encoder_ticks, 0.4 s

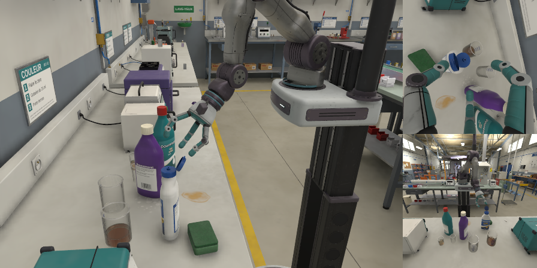R joints -27 46 130 -40 72, 452 202 1167, 62 31 -72, 63 -75 21, 76, tips 0 -45 123, 39 23 123, -39 22 123. Torso joints 921. Camera 459 938 1504, -8 -92 -39, -100 8 1
1741,2571,3532,1589,2872,76,0,-45,123,39,23,123,-39,22,123,921

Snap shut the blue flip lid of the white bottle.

1752,2625,3487,1582,2871,76,0,-44,123,39,23,123,-38,23,123,921
